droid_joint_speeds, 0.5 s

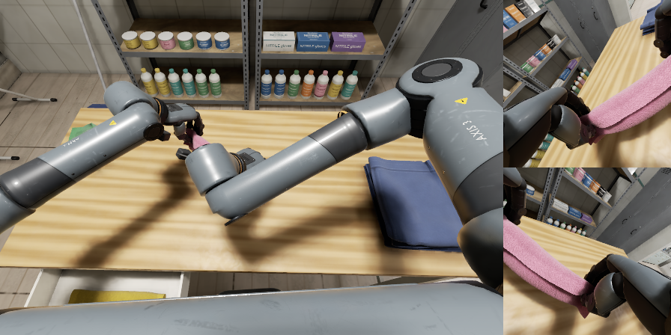R joints 77 31 -99 122 50 -104 153, 426 -3 949, 0 1 -100, 74 -67 -1, 9, tips 15 39 121, 25 63 124, 6 65 125, -14 59 122. L joints 30 55 -45 110 55 -53 9, 571 147 946, -1 -1 -100, -74 67 0, 8, tips 20 -39 122, 25 -63 125, 6 -63 124, -14 -58 121. Torso joints 747. Base. Head -3 58. Camera 119 -4 1488, 53 -3 -85, -5 -100 0

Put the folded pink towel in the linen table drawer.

[0.01, -0.22, 0.10, -0.24, 0.17, -0.09, 0.13, 1.00, -0.001, 0.002, 0.000, 0.000, 0.000, 0.000, 0.000, -0.002, 0.000, 0.000, 0.000, 0.000, 0.13, -0.01, 0.00, -0.21, 0.32, 0.02, -0.40, 1.00, 0.000, 0.000, 0.000, 0.000, 0.000, 0.000, 0.000, 0.000, 0.000, 0.000, 0.000, 0.000, -0.003, 0.000, 0.000, 0.000, 0.00, 0.00]
